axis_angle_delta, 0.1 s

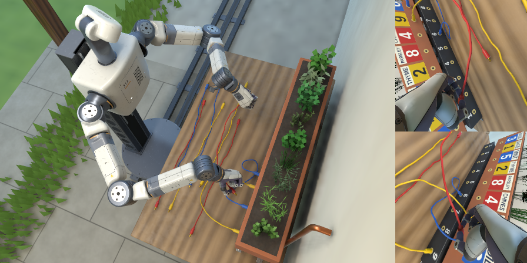R 687 -257 163, 45 -47 -76, 34 88 -34, 3, tips 18 33 106, 18 58 108, 6 45 63, -10 43 56, -22 42 51. L 612 207 125, 43 64 -63, -59 73 35, 3, tips 18 -33 106, 19 -58 108, 6 -45 63, -10 -43 56, -22 -42 51. Base. Camera 799 -553 1422, -26 35 -90, 91 40 -10

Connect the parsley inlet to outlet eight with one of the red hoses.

right position: -0.2 -5.0 -0.2; rotation: 0.38 -0.43 0.82 8.6; gripper: 0.1; thumb: 0.0 0.3 -0.2; index: 0.1 -0.5 -0.3; middle: 0.0 0.0 0.0; ring: 0.0 0.0 0.0; little: 0.1 0.0 0.0
left position: 1.7 -5.4 0.5; rotation: -0.27 -0.22 -0.94 9.6; gripper: 0.0; thumb: 0.0 -0.3 -0.2; index: 0.1 0.5 -0.3; middle: 0.0 0.0 0.1; ring: 0.0 0.0 0.0; little: 0.0 0.0 0.0
base: 0.0 0.0 0.0
